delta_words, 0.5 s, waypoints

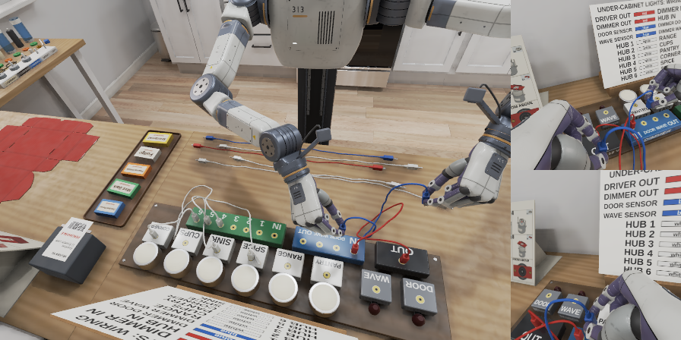R 117 549 295, 66 72 -20, -27 -2 -96, 1, tips 15 36 124, 17 58 125, 6 45 62, -10 43 56, -22 42 51. L 301 506 329, -50 85 15, 28 -1 96, 1, tips 15 -36 124, 16 -58 125, 6 -45 62, -10 -43 55, -22 -42 51. Base. Camera 1485, -9 75 65, 99 12 0

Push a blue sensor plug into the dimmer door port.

R left 3 down 51 near 4 tipnear 1 cw 1 close 1t501505499i500493498m500499500r500500500l500500500 L left 9 down 18 near 30 tipaway 1 tipleft 3 close 1t502483494i503517493r500500500l500500500 B500500500
